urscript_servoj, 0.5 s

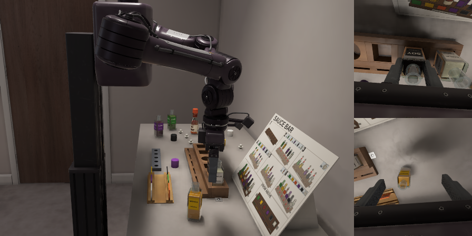R joints 115 93 -132 126 -77 -11 -46, 310 -372 1056, 0 0 -100, -19 -98 0, 110. L joints 80 -11 -114 77 -66 -5 -1, 368 -111 956, 0 1 -100, 0 -100 -1, 39. Torso joints 916. Base. Camera 137 -1172 1432, 8 96 -27, 100 -8 3
servoj([2.0136, 1.6237, -2.2962, 2.2071, -1.3513, -0.1857, -0.8065]) # right
rq_move(0) # right
servoj([1.3925, -0.1898, -1.9925, 1.3416, -1.1597, -0.0910, -0.0208]) # left
rq_move(164) # left
set_torso([0.916])
set_base([0.000, 0.000, 0.0000])

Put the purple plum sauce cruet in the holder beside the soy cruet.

servoj([2.0143, 1.6247, -2.2952, 2.2093, -1.3531, -0.1861, -0.8050]) # right
servoj([1.3901, -0.1900, -1.9949, 1.3421, -1.1566, -0.0950, -0.0195]) # left
rq_move(138) # left
set_base([0.000, 0.000, 0.0003])
